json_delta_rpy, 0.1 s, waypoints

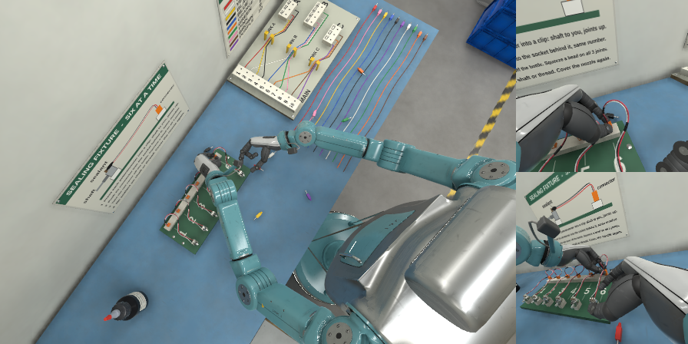R 545 90 72, -18 85 -50, 98 20 0, 17, tips 15 24 124, 15 70 125, 7 43 74. L 648 154 51, 21 -45 -87, -93 -37 -3, 0, tips 15 -37 124, 18 -54 126, 7 -45 63. Base. Camera 341 228 1139, 15 -14 -98, -68 -73 0

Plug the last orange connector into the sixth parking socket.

{"right": {"position": {"x": 0.4, "y": -0.4, "z": -0.1}, "thumb": {"thumb_x": 0.0, "thumb_y": 0.5, "thumb_z": 0.0}, "index": {"index_x": 0.5, "index_y": -0.3, "index_z": 0.0}, "middle": {"middle_x": 0.0, "middle_y": 0.1, "middle_z": 0.3}}, "left": {"position": {"x": -0.4, "y": -0.3, "z": -3.9}, "rotation": {"roll": 0.2, "pitch": 0.2, "yaw": -0.5}, "thumb": {"thumb_x": 1.3, "thumb_y": -12.9, "thumb_z": -4.5}, "index": {"index_x": 1.1, "index_y": 14.2, "index_z": -5.8}, "middle": {"middle_x": 0.0, "middle_y": 0.0, "middle_z": -0.1}}, "base": {"forward": 0.1, "left": 0.1, "turn_left": 0.0}}
